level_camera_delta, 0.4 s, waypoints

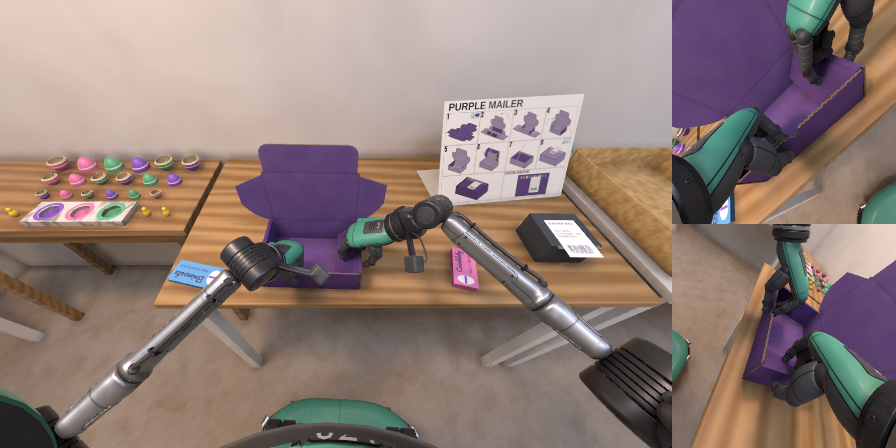R 48 491 318, -8 100 4, -96 -8 25, 20, tips 15 25 124, 15 75 125, 6 43 73, -10 40 64, -21 39 59. L -97 506 283, -2 100 -5, -20 -5 -98, 0, tips 15 -37 123, 21 -49 125, 4 -48 123, -12 -45 121, -28 -82 110. Base. Head 3 43. Camera 549, 0 75 66, 100 0 0

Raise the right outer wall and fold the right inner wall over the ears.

R502505504491496469499t500500500i501497499m500500499r500501498l500500499 L501503499500501500500t503469485i497523487m501505497r501502499l500500500 B500500500
